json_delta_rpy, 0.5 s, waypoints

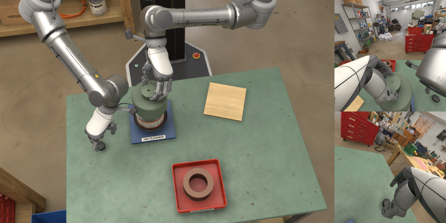R 714 -332 100, 0 0 -100, 62 -78 0, 43, tips 12 10 134, 16 91 136, 7 47 80, -11 43 71. L 632 -147 250, 19 -40 -90, -90 -43 0, 42, tips 14 -20 134, 26 -78 136, 6 -79 135, -11 -71 131. Base. Camera 1233 -157 1236, -46 5 -89, 17 98 -4

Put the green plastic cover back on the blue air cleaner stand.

{"right": {"position": {"x": 0.3, "y": 1.1, "z": 0.1}, "thumb": {"thumb_x": 0.3, "thumb_y": -0.5, "thumb_z": 0.0}, "index": {"index_x": 0.0, "index_y": 0.2, "index_z": 0.0}, "middle": {"middle_x": -0.1, "middle_y": -0.7, "middle_z": -0.1}, "ring": {"ring_x": 0.0, "ring_y": 0.0, "ring_z": 0.1}}, "left": {"position": {"x": -6.4, "y": -9.0, "z": -42.3}, "rotation": {"roll": -0.3, "pitch": 0.1, "yaw": -0.4}, "grip": 0.27, "thumb": {"thumb_x": 3.2, "thumb_y": -34.7, "thumb_z": -10.2}, "index": {"index_x": -2.7, "index_y": 21.5, "index_z": -5.8}, "middle": {"middle_x": -0.1, "middle_y": 12.1, "middle_z": -3.4}, "ring": {"ring_x": 0.0, "ring_y": -0.2, "ring_z": 0.0}}, "base": {"forward": 0.1, "left": 0.0, "turn_left": 0.0}}
